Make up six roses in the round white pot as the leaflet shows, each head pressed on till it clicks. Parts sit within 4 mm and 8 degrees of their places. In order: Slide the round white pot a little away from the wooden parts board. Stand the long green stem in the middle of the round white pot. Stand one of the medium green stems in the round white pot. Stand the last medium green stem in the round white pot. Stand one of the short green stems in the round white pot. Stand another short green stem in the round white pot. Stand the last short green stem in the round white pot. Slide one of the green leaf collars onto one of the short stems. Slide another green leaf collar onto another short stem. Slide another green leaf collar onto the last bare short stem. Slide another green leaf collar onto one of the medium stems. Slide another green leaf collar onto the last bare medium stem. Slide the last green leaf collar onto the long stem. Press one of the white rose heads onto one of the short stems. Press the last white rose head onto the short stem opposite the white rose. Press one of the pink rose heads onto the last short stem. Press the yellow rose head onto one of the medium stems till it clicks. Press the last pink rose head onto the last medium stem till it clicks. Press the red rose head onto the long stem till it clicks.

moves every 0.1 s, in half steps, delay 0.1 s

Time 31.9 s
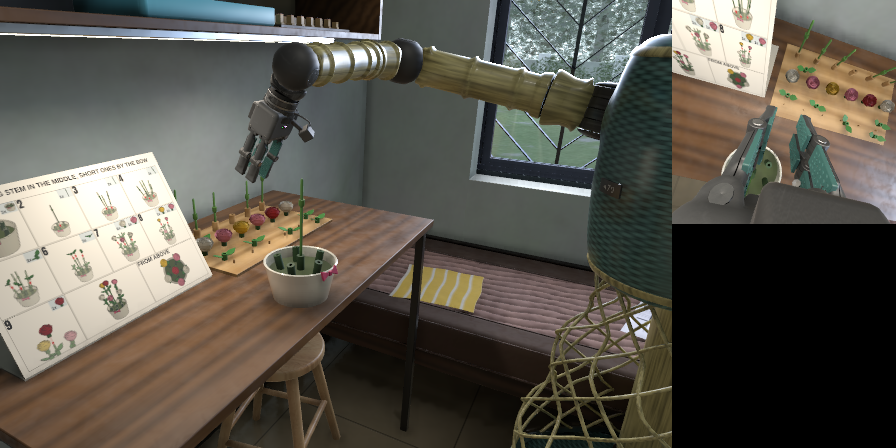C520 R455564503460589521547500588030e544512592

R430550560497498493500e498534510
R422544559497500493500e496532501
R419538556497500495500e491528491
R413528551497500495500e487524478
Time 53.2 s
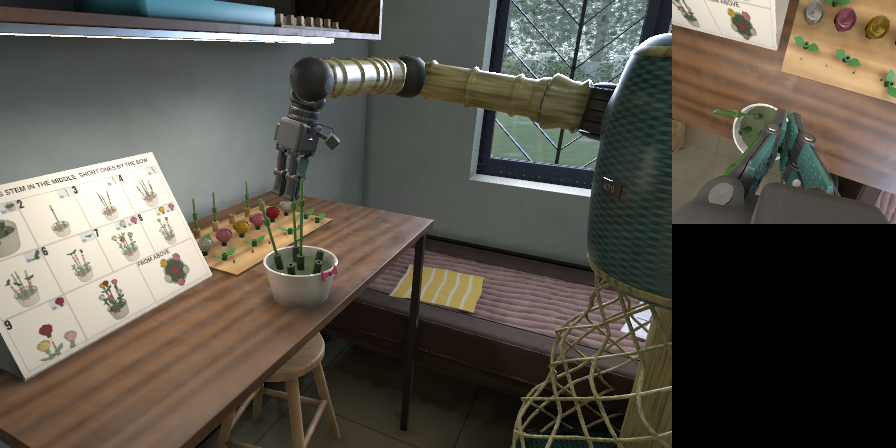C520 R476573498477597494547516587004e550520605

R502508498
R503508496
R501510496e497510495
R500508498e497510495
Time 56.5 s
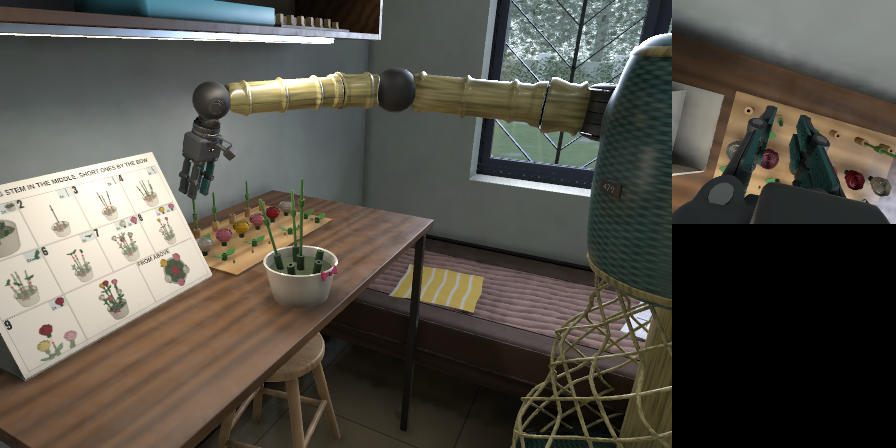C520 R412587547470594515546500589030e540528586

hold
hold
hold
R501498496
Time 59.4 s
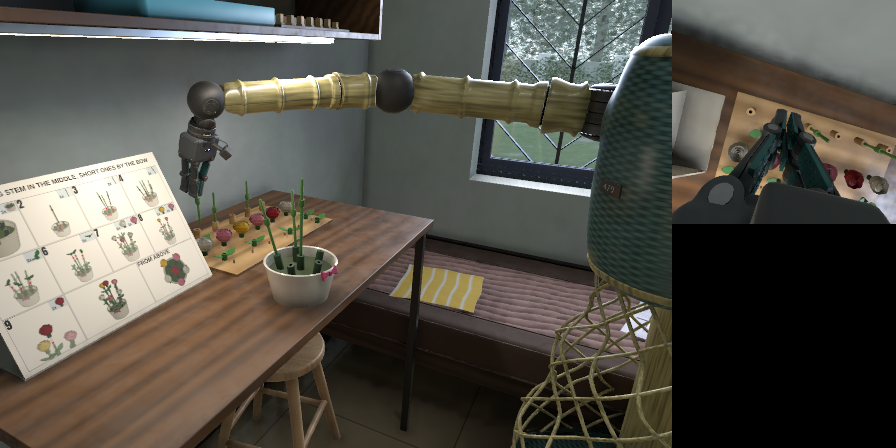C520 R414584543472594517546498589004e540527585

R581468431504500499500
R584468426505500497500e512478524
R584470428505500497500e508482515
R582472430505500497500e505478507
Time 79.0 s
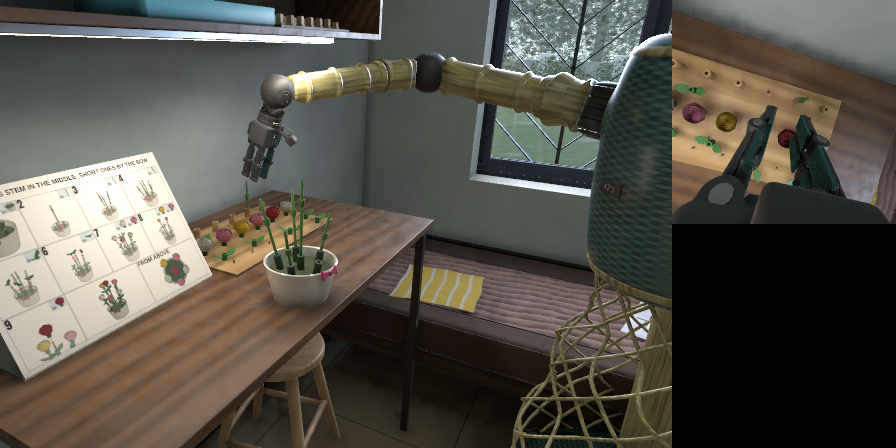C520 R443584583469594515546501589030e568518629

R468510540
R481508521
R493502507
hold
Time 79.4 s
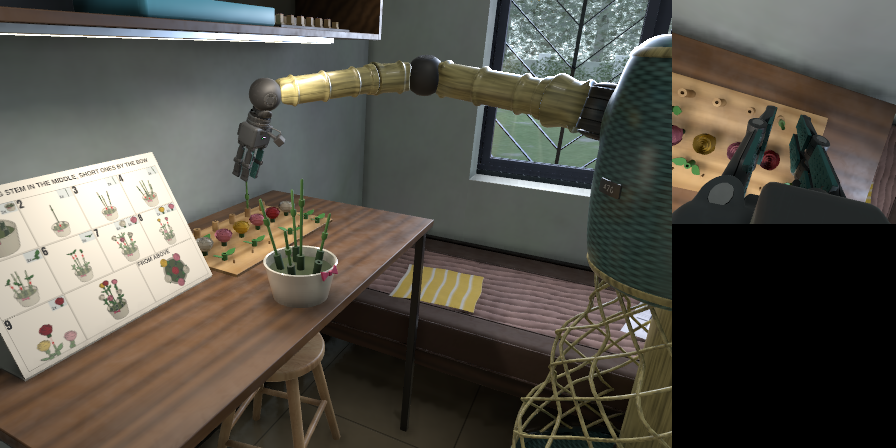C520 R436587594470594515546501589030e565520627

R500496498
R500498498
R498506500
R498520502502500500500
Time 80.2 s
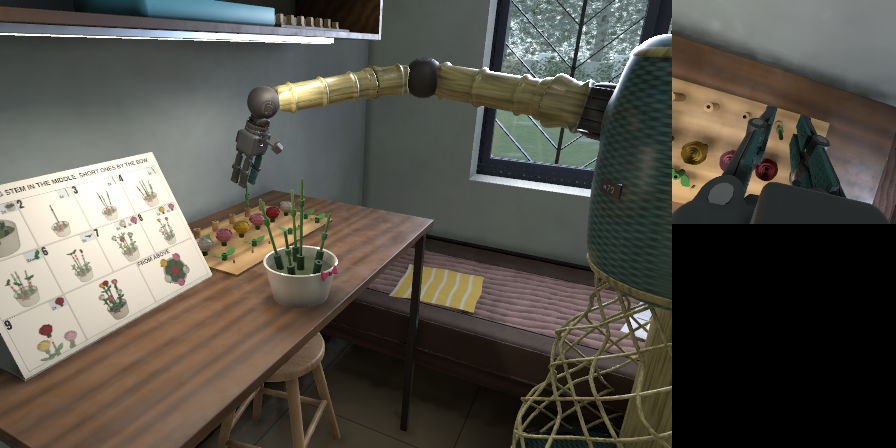C520 R434593595469594516546500589030e564522625

R496518501
R498508500
hold
hold
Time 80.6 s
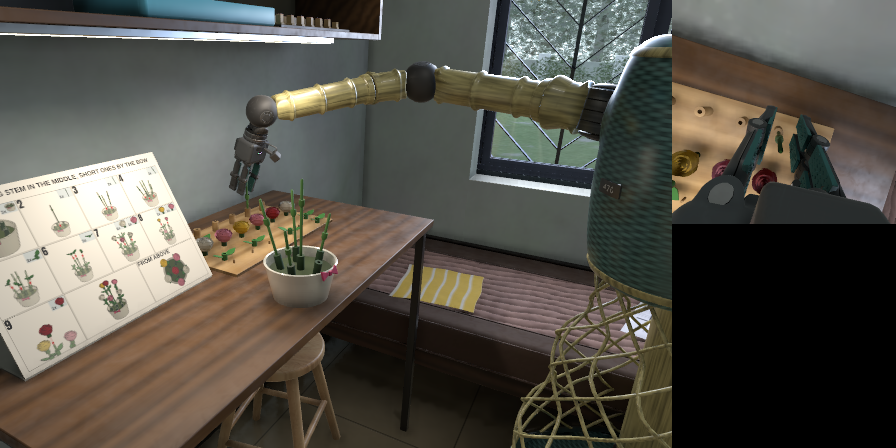C520 R432598595469594516546500589030e563525625

hold
hold
R500498500500500500470
hold
hold
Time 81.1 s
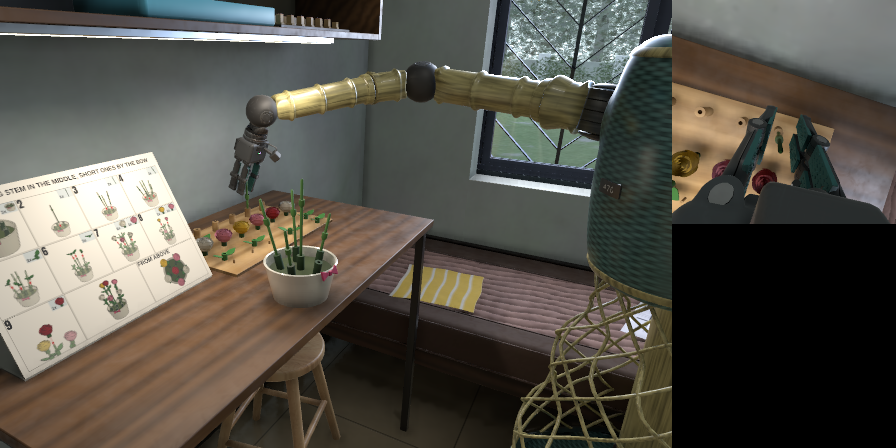C520 R432597595469594516546500589030e563525625

hold
hold
hold
R502488498
R502468498
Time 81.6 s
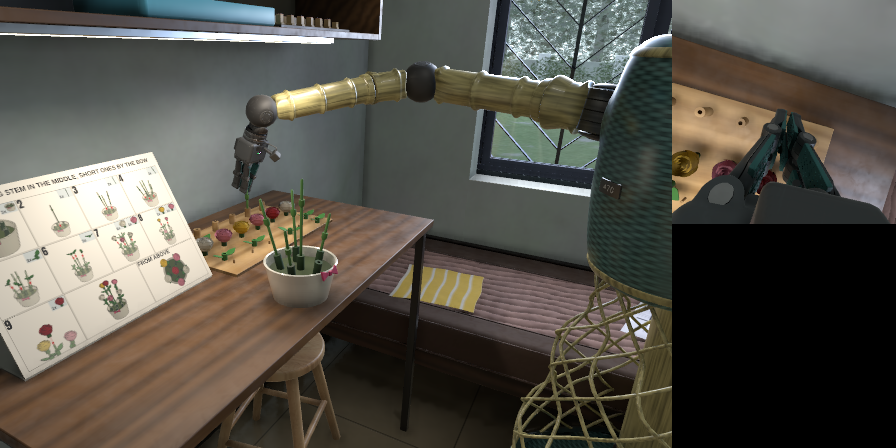C520 R432597595469594516546500589004e563524625

R503454494
R506448489
R515450470502500500500e506480503
R529456446e507484505
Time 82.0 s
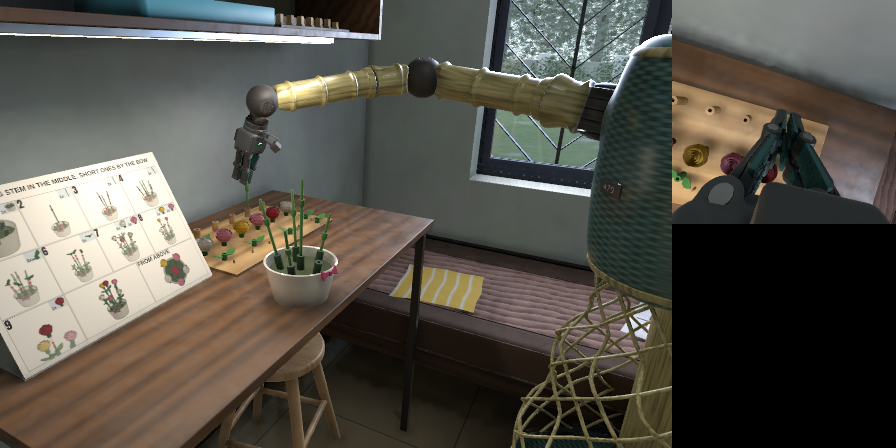C520 R433588594468593516546500589004e564520625

R542462423502500500500e507482505
R550464411502500502500e506476503
R555468405502500502500e504480501
R557472406502500502500e502482498
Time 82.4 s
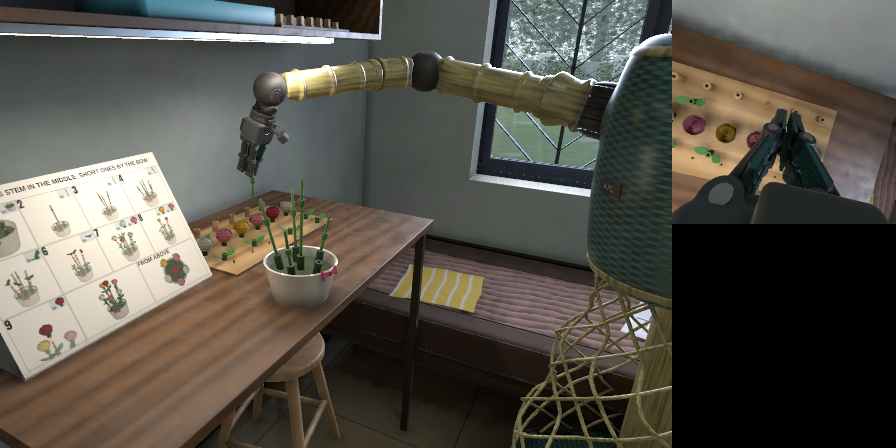C520 R442580577467593518546500589004e566515626

R561476406502500502500e501480496
R563478408502500502500e495482491
R565480407504500503500e492482487
R565482407e490482484
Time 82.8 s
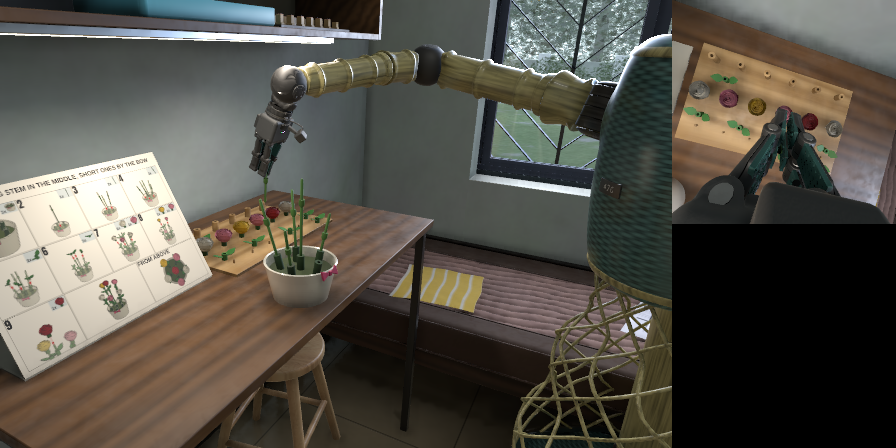C520 R454575560464592519546500589004e566512626

R566484409504500503500e489482482
R568484411504500503500e487478478
R570486412504500503500e484478473
R570486412504500503500e482484473
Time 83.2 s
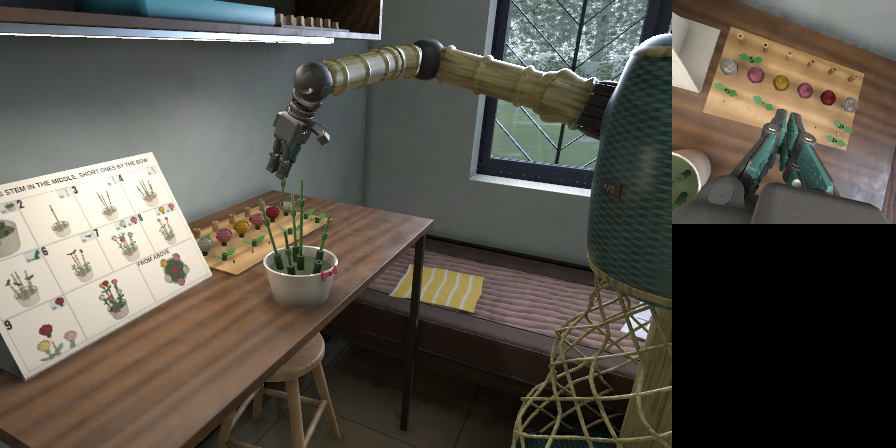C520 R470571538462590522546498589004e563507621

R570488414503500505500
R574490414503500505500
R573492416e476478458
R576494412502500502500e473482453
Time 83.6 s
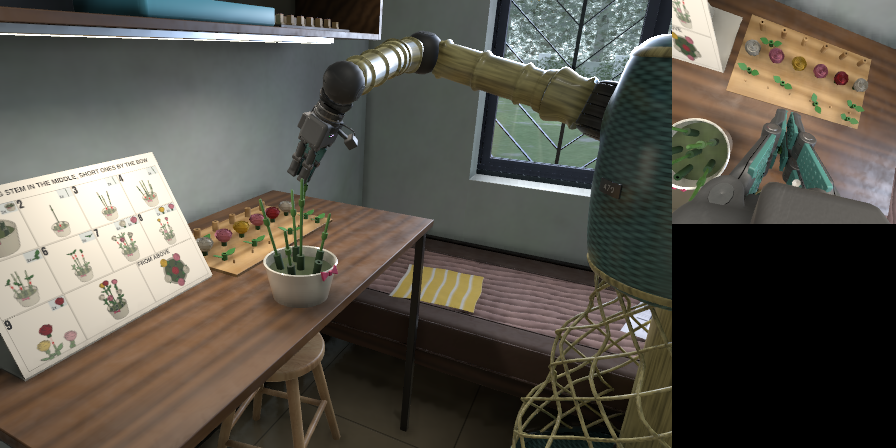C520 R483569522459588524546498589004e560503616

R574496414504500503500e468484445
R572496414504500503500e466482434
R565498409504500503500e463482426
R556500401e460484415
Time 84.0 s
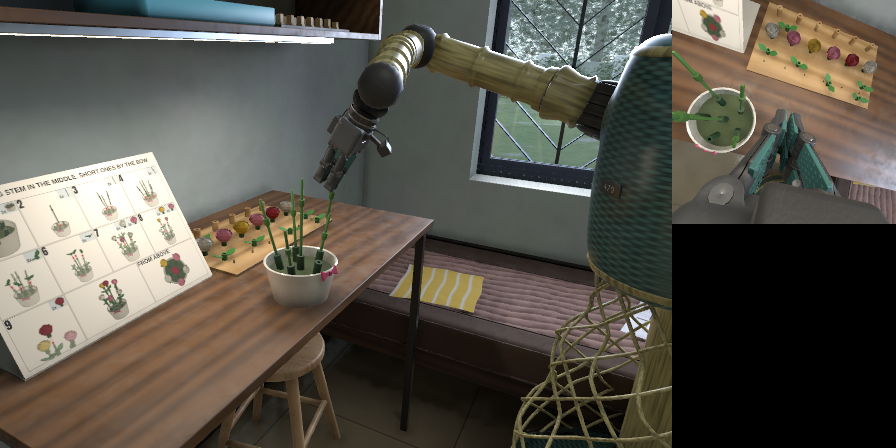C520 R499568504457586525546497589004e554500604

R532502398502500502500e458488405
R501506399502500502500e459494399
R474510405502500502500e462502403
R452514416e469510412
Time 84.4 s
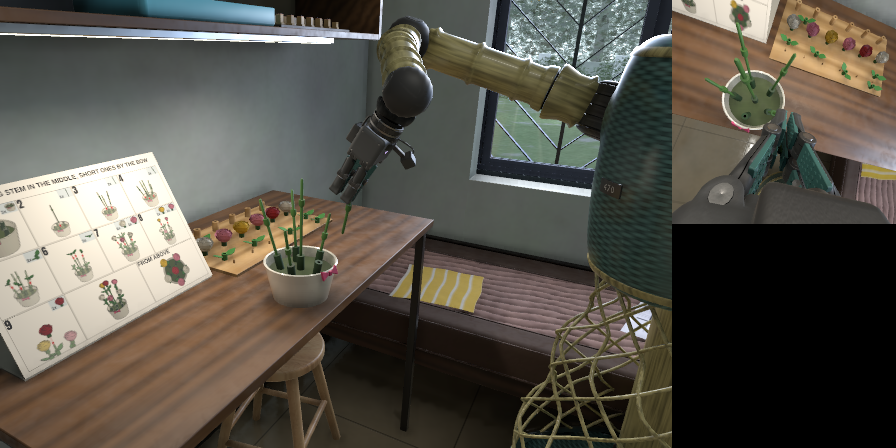C520 R506568482455585527546496588004e545497584

R451518438499500504500e477512436
R463524464e485516463
R480520487500498502500
R492510499
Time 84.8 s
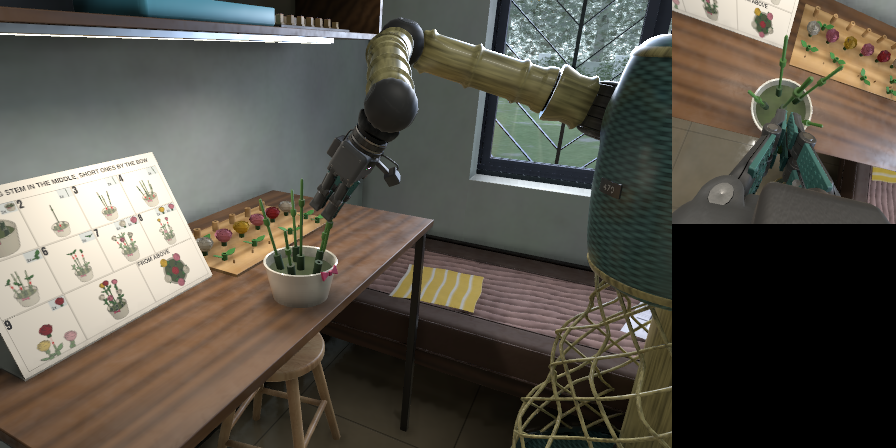C520 R497572468454584528547496588004e540499569

hold
hold
hold
hold
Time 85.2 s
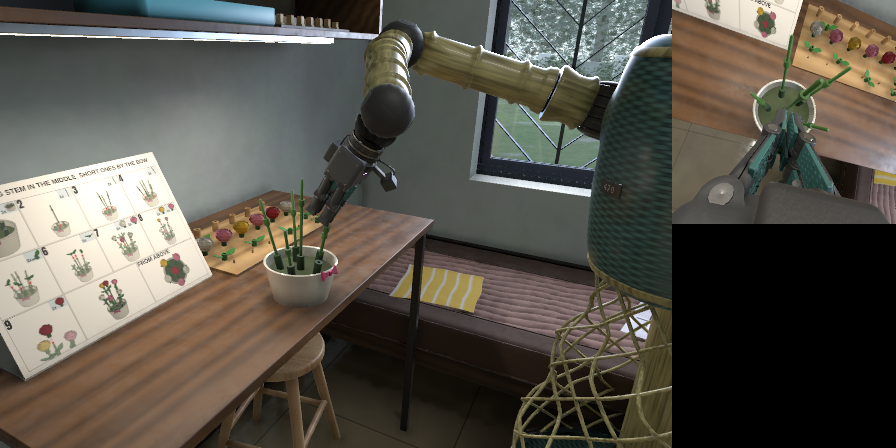C520 R496574468454584528546496589004e539500569

R500500502
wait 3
R500502500
R500506502
R500510502
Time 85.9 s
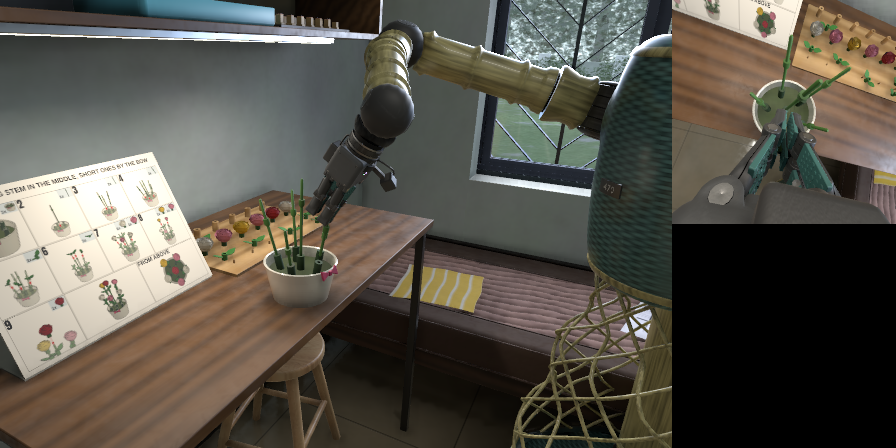C520 R496574468454584528546496589004e539500569

R500510502498500500500
R500510502
R498510502
R498510502
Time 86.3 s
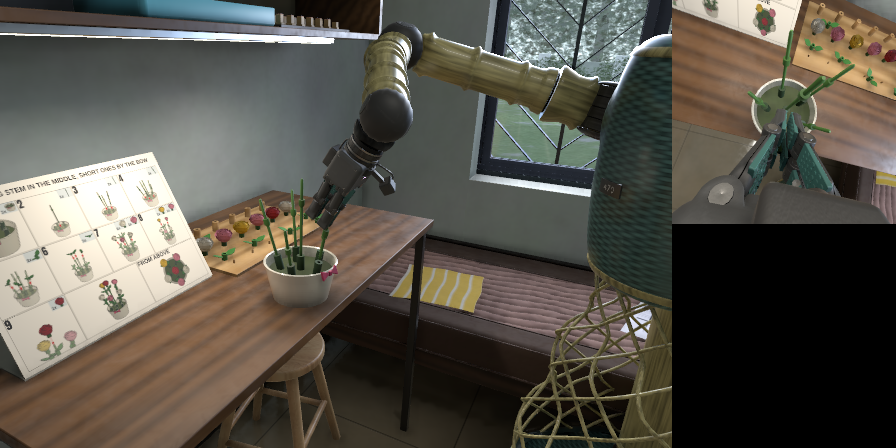C520 R496576469454584527546497589004e539501570

R498510500
R500510500
R500510502
R498510502e497512504
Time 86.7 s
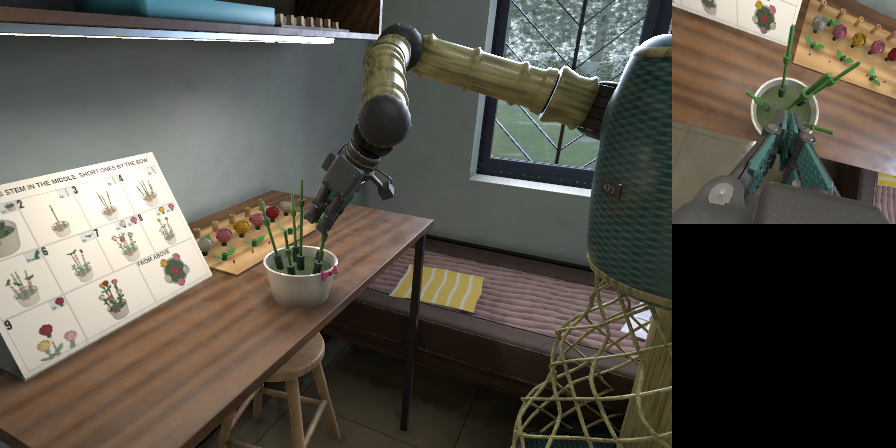C520 R495578469454584527546497589004e539502570

R498510502500500500500
R498512502
R500510500
R500510500
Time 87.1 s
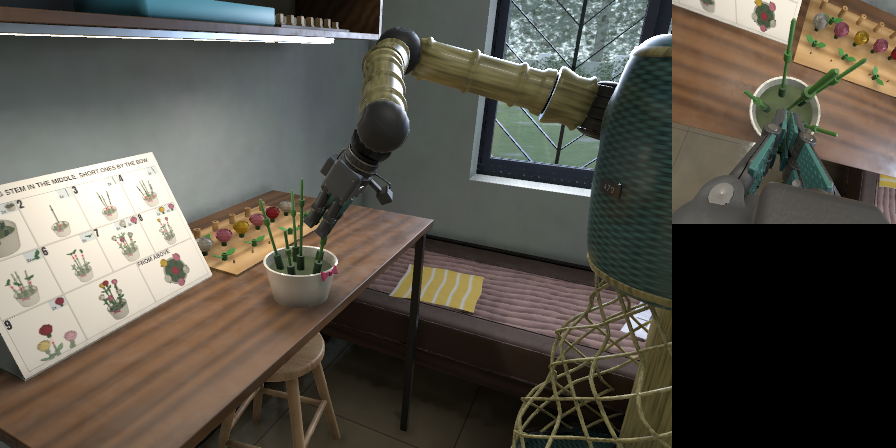C520 R495581470454585527546497589004e539504570

R498510502
R498510502
R498508502
R500506500
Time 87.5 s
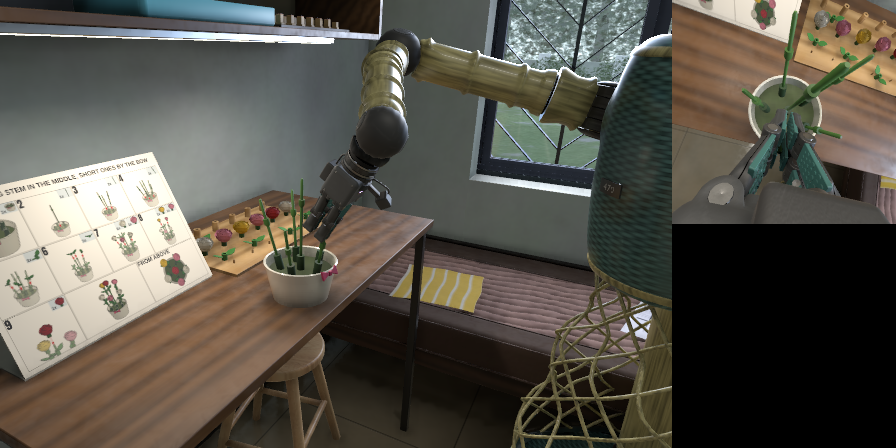C520 R494583470454584527546497589004e538505570

hold
hold
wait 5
R500500498500500500525
hold
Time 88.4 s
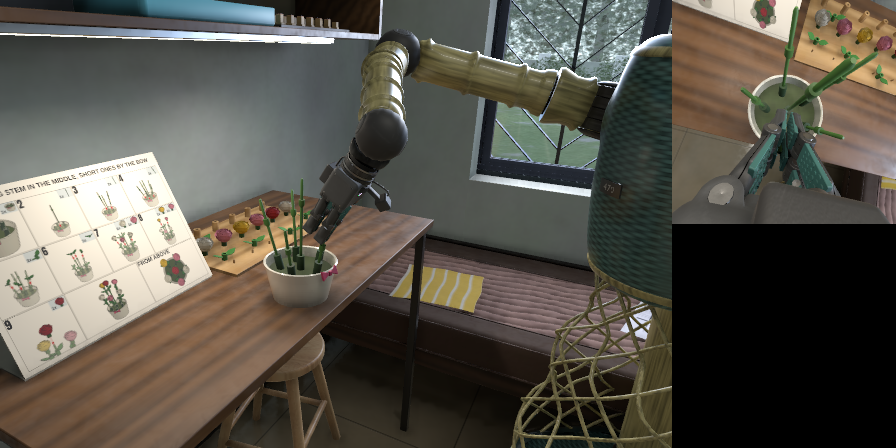C520 R494584470454584527546497589004e538505570

hold
hold
hold
hold
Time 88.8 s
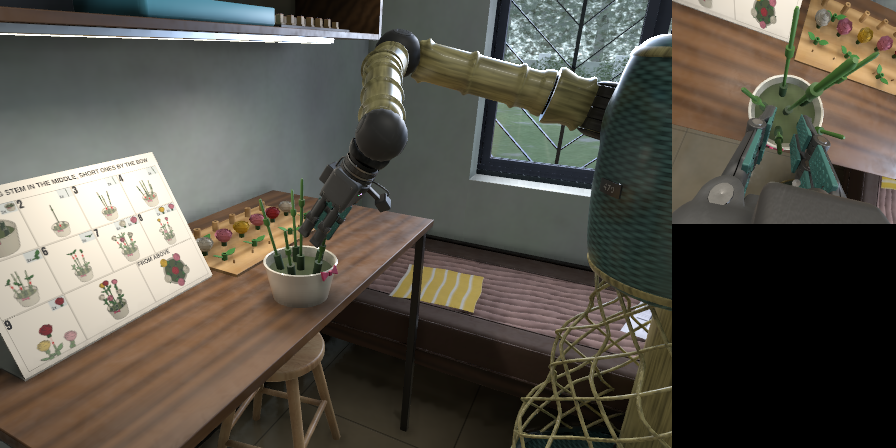C520 R494584470454584527546497589031e538505570

R502488498
R507470497e504490503
R513448496498498498500e507482507
R516430498499496494500e512468514
R519424509499494494500e516464525
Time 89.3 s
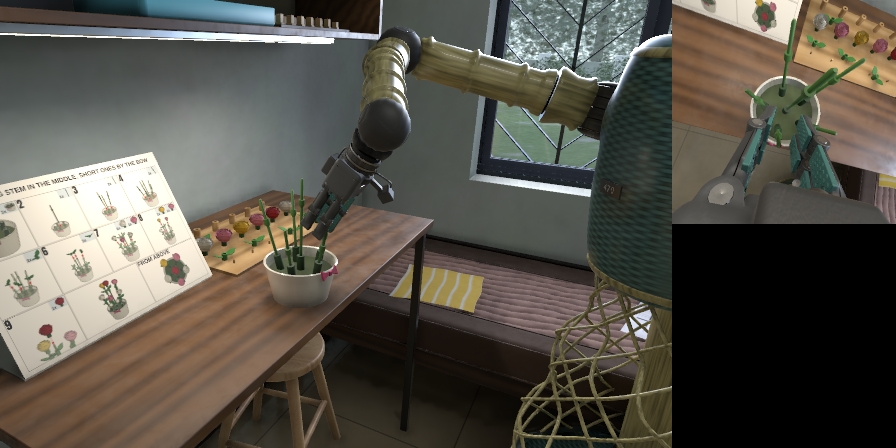C520 R496578469454585526546497589031e539503571

R520438525499494494500e520472541
R517464549497494491500e523486560
R511488574498494490500e528502583
R505510590496492487500e532518596
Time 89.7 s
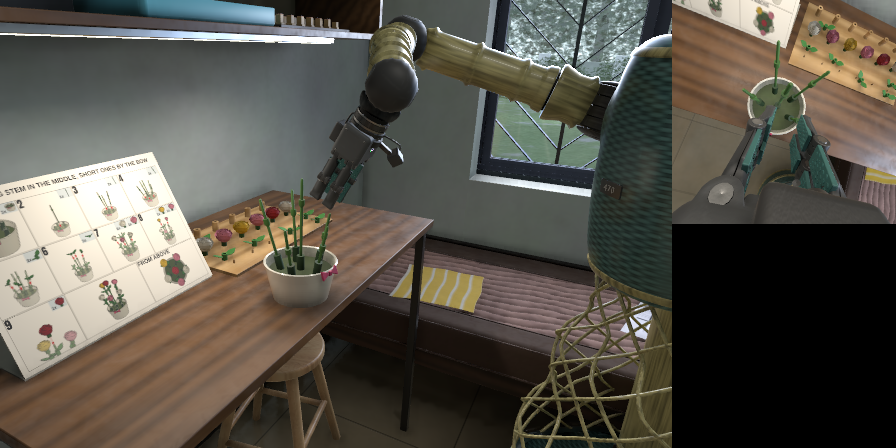C520 R500565475457587523541496591031e543497579

R499526597496490485500e537528605
R493534596496488485500e538534597
R487538595496486483500e540538593
R482542594495486481500e543540590
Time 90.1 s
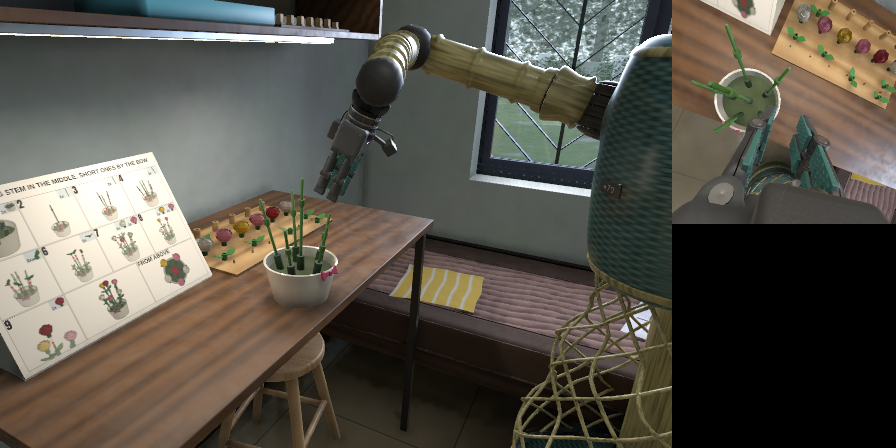C520 R500570495464592517534496594031e551502600

R478542594495486481500e542540579
R474542591495486481500e542536571
R472542589495486481500e539536563
R468542588495486483500e535534552
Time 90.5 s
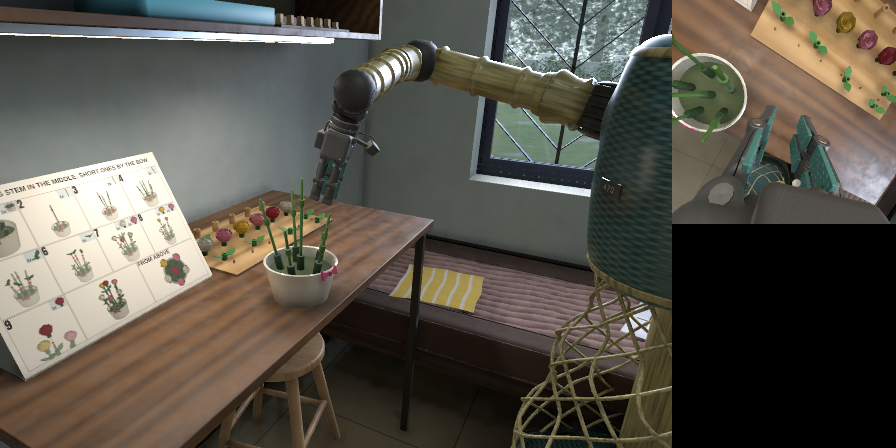C520 R495579515476597510523495597031e560510618

R464542588495486483500e532528543
R461540585496488485500e525528534
R457540584496490487500e520528527
R453540582496490487500e515526521
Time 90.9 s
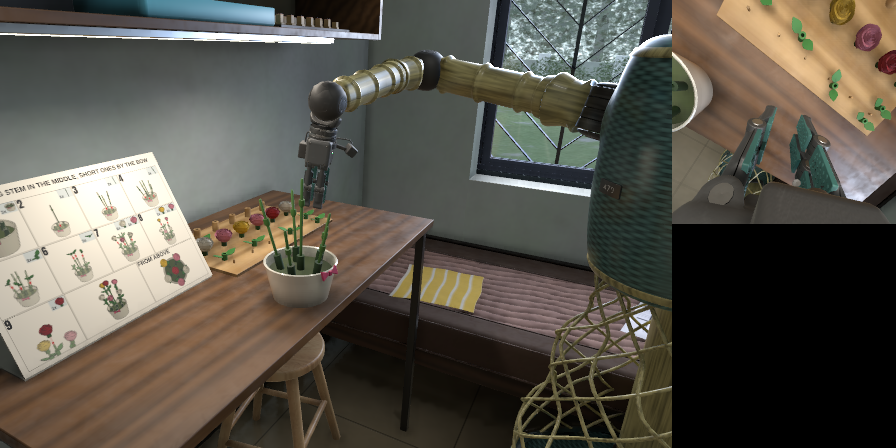C520 R487588535488599504512497599031e567517627

R451542580498490490500e506528511
R450542573497492491500
R456542566497494491500
R464536549499494494500
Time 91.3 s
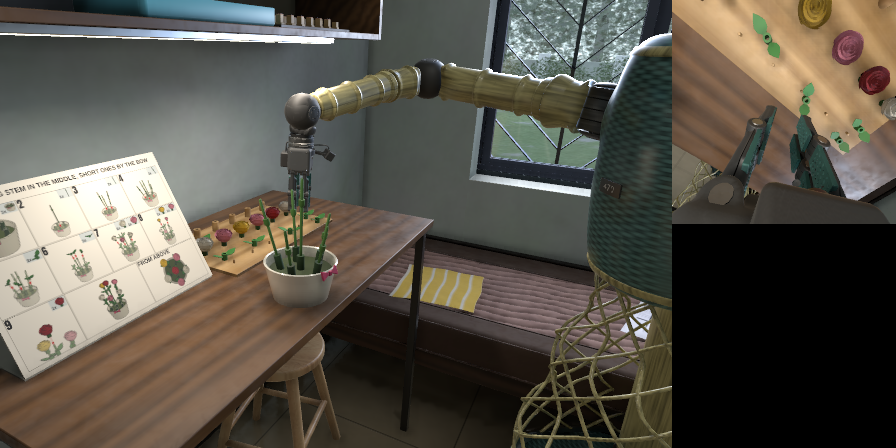C520 R476597552496600501505500600031e569523630

R475530531501496496500
R488520514
R495508503
hold
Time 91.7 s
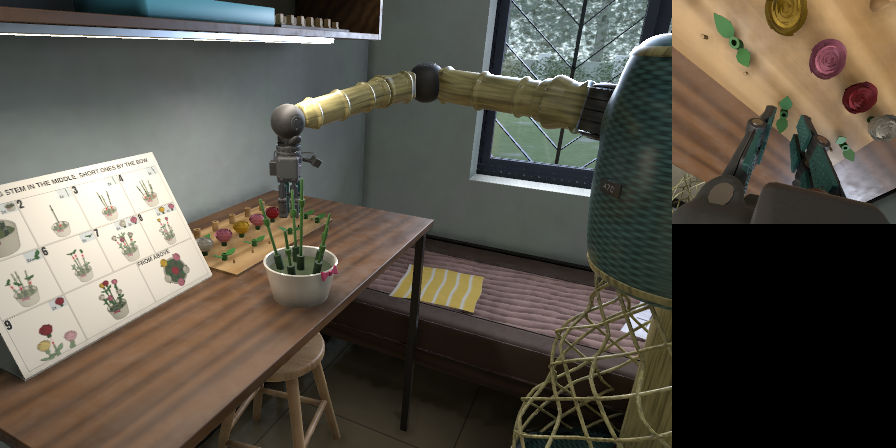C520 R471604561500600500502500600031e567525629

hold
hold
hold
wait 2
R501508496500492500500
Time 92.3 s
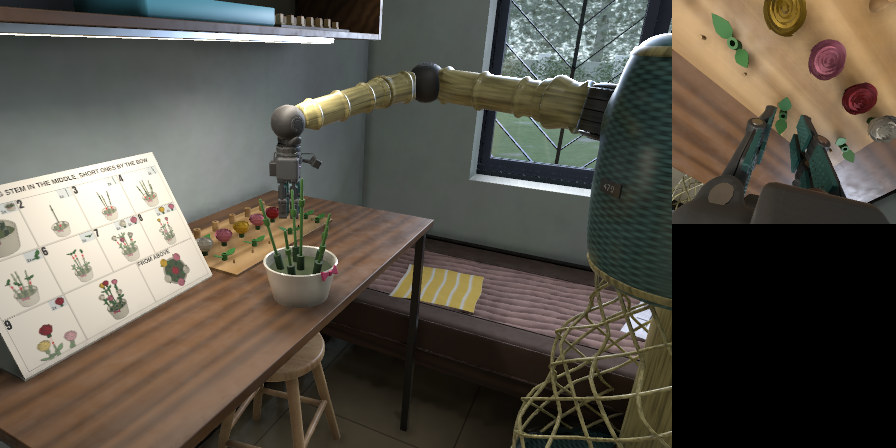C520 R470604560500600500502500600031e567525629

R501518496500486500500
R501528496500486500500e496518497
R500532498500488500500
R502534498500492500500
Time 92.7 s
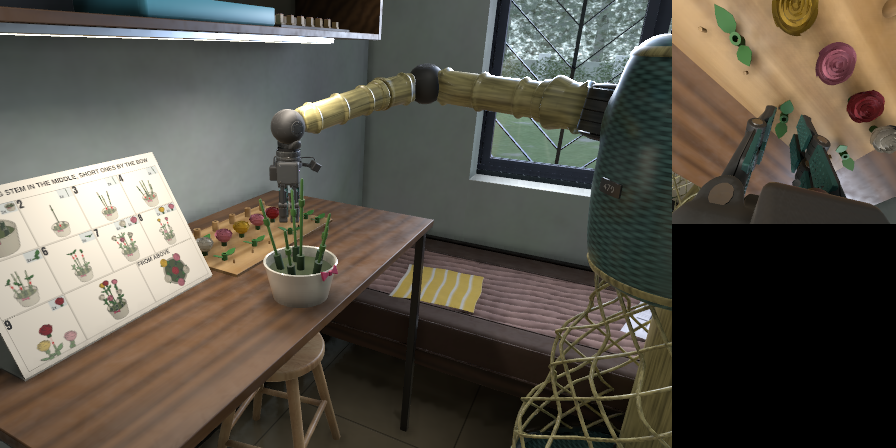C520 R470608560500600500494500600031e567527629

R500528498
R502520498
hold
hold
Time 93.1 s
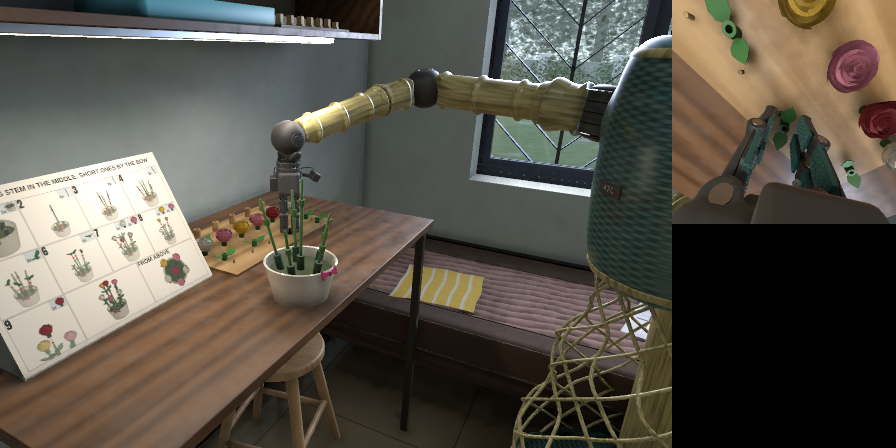C520 R470614560500600500491500600031e566529628

R500498500
R500498498500500500469
hold
hold
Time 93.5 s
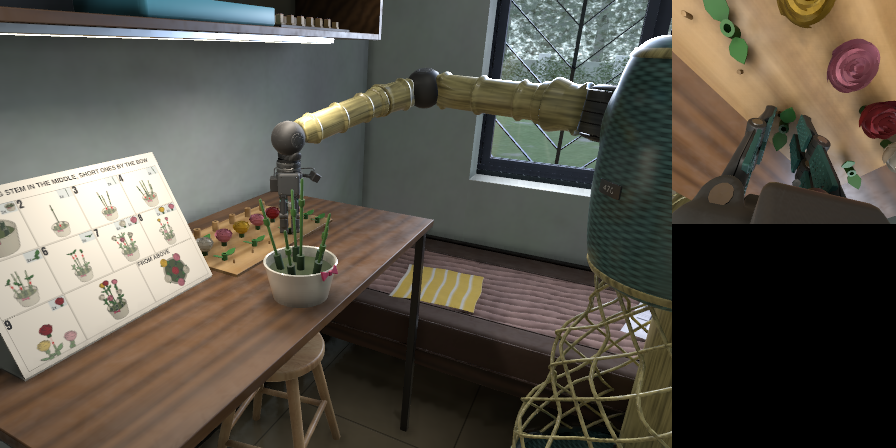C520 R471614560500600500491500600031e566529628

hold
R500496500
R500480500
R501460496500502500500e505490505
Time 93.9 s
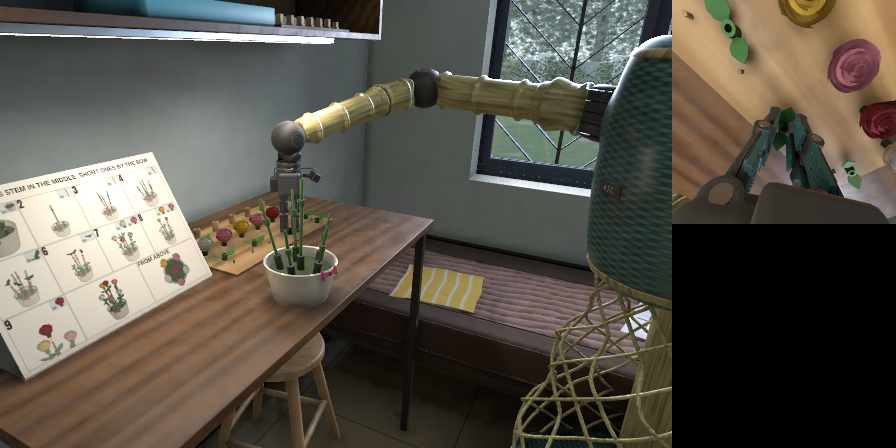C520 R471614560500600500491500600020e566529628

R503438482502506500500e502482500
R505428464504512501500e492472489
R507422442506518501500e483464477
R507424428506520501500e471464463
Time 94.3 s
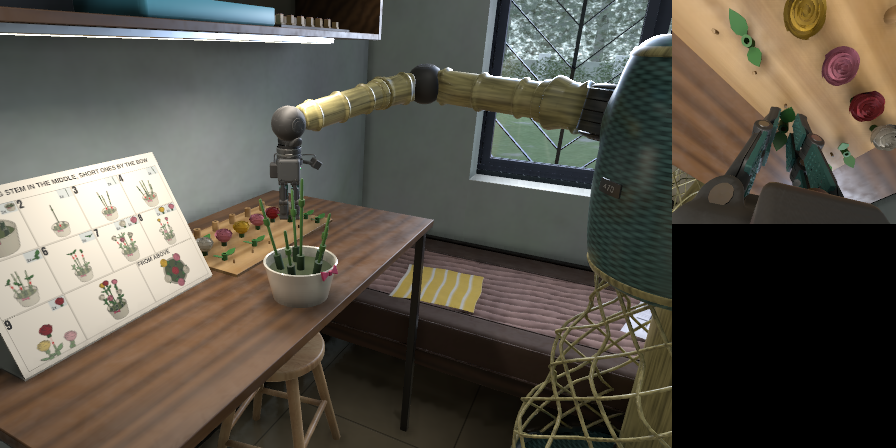C520 R471601555499600501497499600020e565523626

R503426417506522501500e465460452
R497430415508526501500e460462443
R496432410508528501500e457460435
R494436410508530501500e458462431
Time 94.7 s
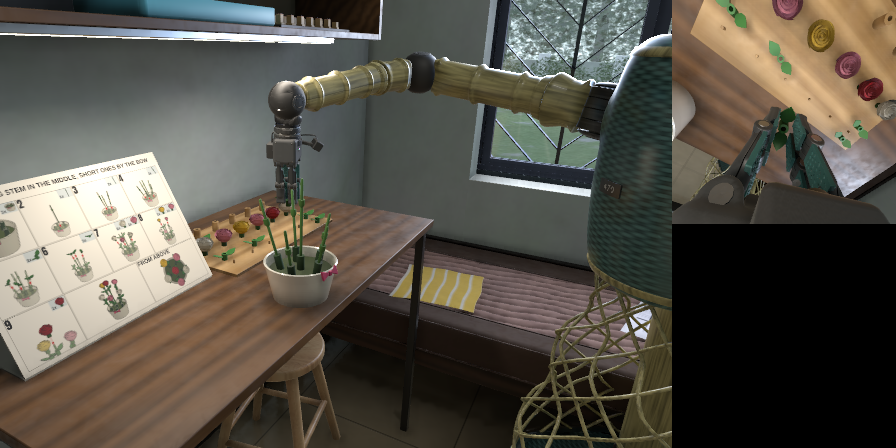C520 R471587540499600506513494599020e559517619

R490438409508532501500e457462423
R486440409508532501500e458464417
R486446407510532502500e459466411
R484446405510534502500e462466405
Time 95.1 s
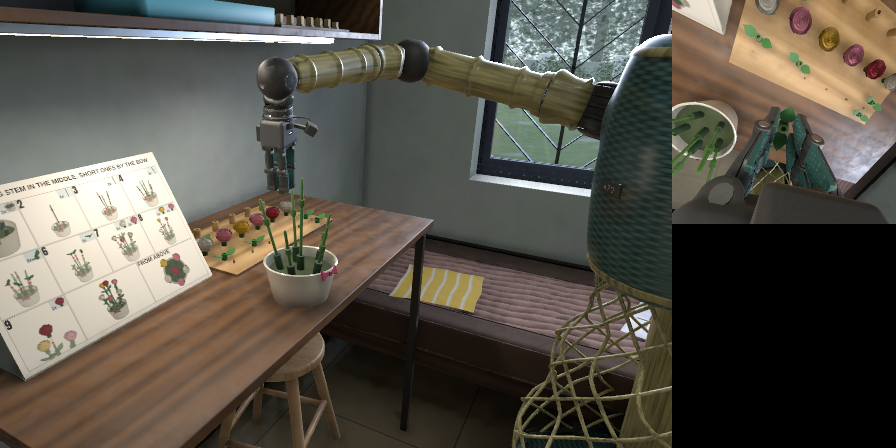C520 R469572518501599512538488592020e548507597

R486448405510532503500e464468402
R486452403510530503500e469472400
R489456399508530503500e471474396
R494464396508528501500e478478395
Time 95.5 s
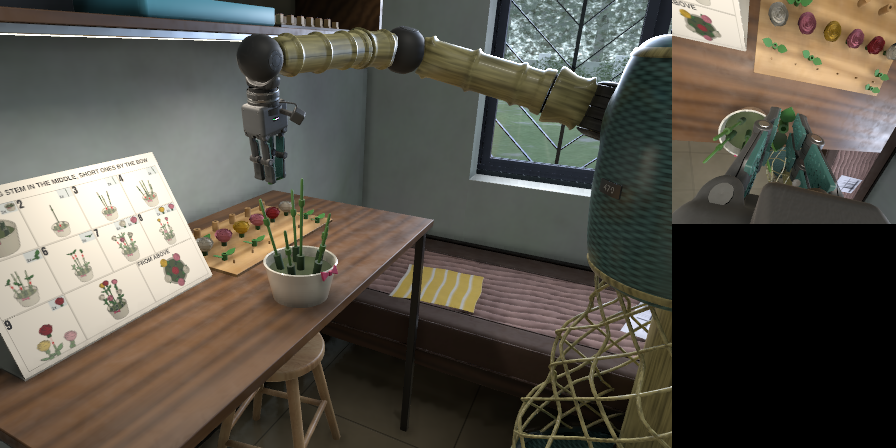C520 R466561497503598519559483579020e541501575

R502474395506524503500e481484400
R508484394506520503500e485490403
R517502399506518503500e487498411
R526522411504516501500e489508426
